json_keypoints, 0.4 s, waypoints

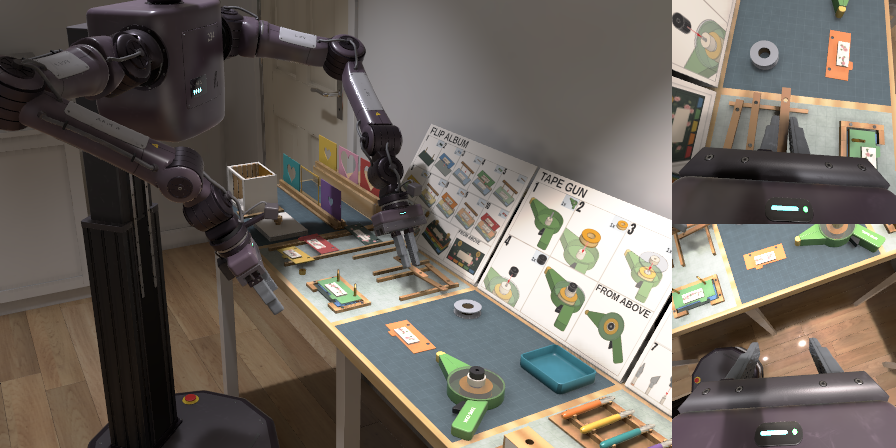R 421 -332 144, 43 26 -87, 50 -87 -1, 71. L 592 46 69, 40 -37 -84, -69 -73 -1, 13. Camera 899 -1435 771, -29 88 -38, 95 31 0
{"right": {"points": [369.2, -362.7, 247.7, 398.0, -292.3, 144.3, 443.8, -371.4, 143.5]}, "left": {"points": [544.4, 90.1, 170.1, 580.4, 33.8, 69.1, 603.3, 58.0, 69.3]}}

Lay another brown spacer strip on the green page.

{"right": {"points": [369.3, -362.6, 247.7, 398.1, -292.2, 144.3, 443.8, -371.3, 143.5]}, "left": {"points": [435.8, 35.5, 185.7, 470.9, -20.6, 84.4, 492.2, 1.2, 84.3]}}
